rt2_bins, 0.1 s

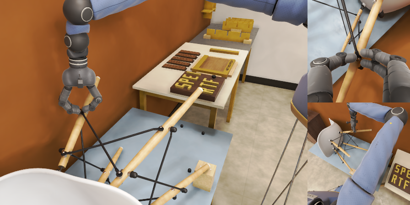R 911 -241 397, 9 8 -99, 98 19 10, 7, tips 0 -16 159, 15 12 158, -15 16 161. Base. Camera 686 528 889, -5 -86 -51, -100 6 0

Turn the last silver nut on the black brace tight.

0 127 128 128 128 128 144 241 128 128 128 128 128 128 128 128 128 128 128 128
